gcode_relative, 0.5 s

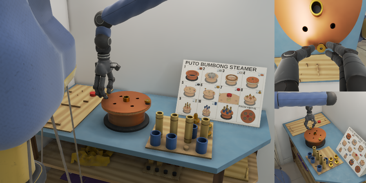R 610 -172 143, 0 -1 -100, -94 35 0, 33, tips 0 -28 176, 15 27 178, -15 27 178. Base. Camera -616 -450 696, 91 9 -40, 10 -100 0

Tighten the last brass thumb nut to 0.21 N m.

G91 G1 X-1.4 Y3.5 Z-0.5 A0.1 B0.5 C53.0 S33.3
